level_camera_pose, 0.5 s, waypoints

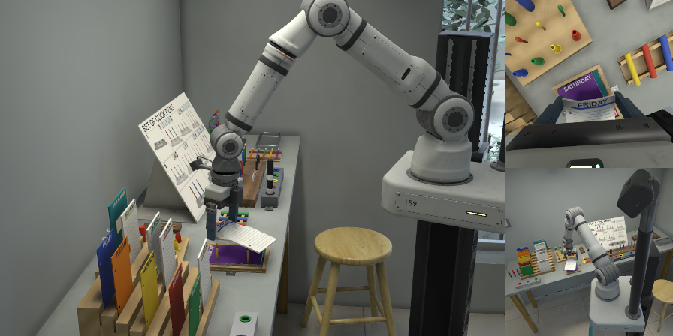R -78 673 1539, -7 100 4, 46 0 89, 95. Base. Camera 1531, 0 32 95, 100 0 0
R481668635493600504546500589095 B500500500

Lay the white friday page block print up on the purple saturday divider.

R477669632492600497531505595094
